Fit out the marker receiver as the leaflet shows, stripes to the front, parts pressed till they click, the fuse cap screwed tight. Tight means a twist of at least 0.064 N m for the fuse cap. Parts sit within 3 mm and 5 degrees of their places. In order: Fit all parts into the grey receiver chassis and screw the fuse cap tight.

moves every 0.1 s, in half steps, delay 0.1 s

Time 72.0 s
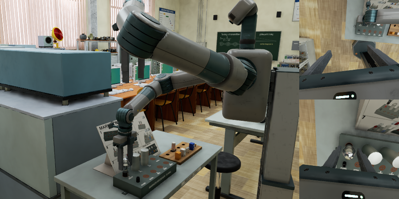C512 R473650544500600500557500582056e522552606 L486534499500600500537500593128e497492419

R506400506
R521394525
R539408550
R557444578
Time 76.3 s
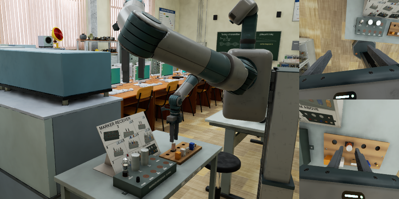C512 R542653643500600500558500581042e595539691 L486534499500600500537500593128e497492419

R503566499
R503552499
R503530499
hold
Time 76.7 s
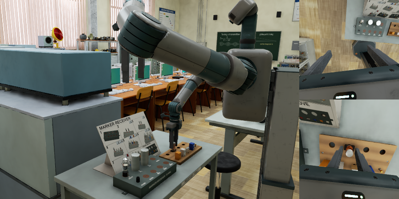C512 R542665643500600500558500581042e592546689 L486534499500600500537500593128e497492419

hold
hold
hold
R503498499500500500468
hold
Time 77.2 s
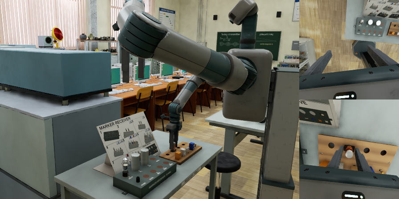C512 R542666643500600500558500581042e592547689 L486534499500600500537500593128e497492419

hold
hold
R500488500
R500470500e497480503
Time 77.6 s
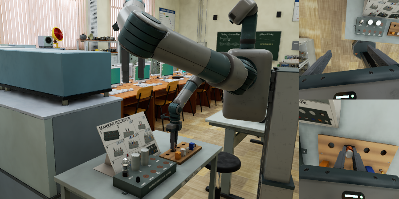C512 R542666643500600500558500581022e592547689 L486534499500600500537500593128e497492419

R492450486
R478438466
R461440439
R442452413
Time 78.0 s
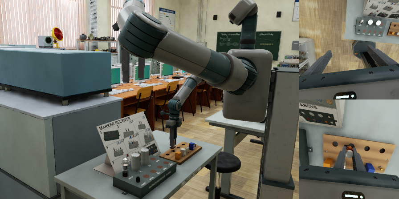C512 R540658640499600500558500581022e591543689 L486534499500600500537500593128e497493419

R431464398e395498455
R427472390
R425474390
R426474388
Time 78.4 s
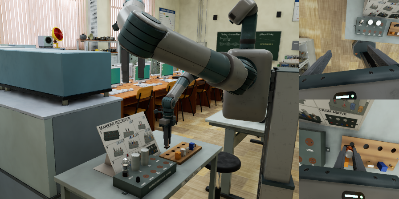C512 R529653624500600500558500581022e576542683 L486534499500600500537500593128e497492419

R428474389
R427472390
R429476396e405502421
R435480404e414500422
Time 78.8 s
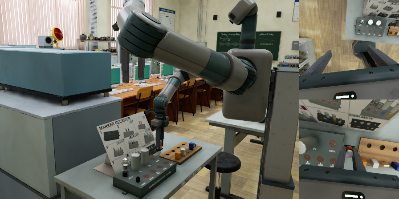C512 R518649607500600500558500581022e559544671 L486534499500600500537500593128e497492419

R450492422
R469508450
R487516476
R496514492
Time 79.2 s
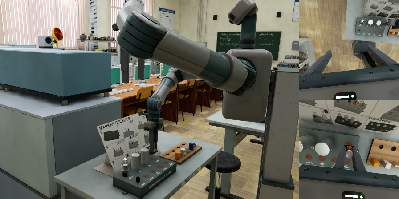C512 R508647593500600500558499581022e547544660 L486534499500600500537500593128e497492419

hold
R502500501
hold
hold
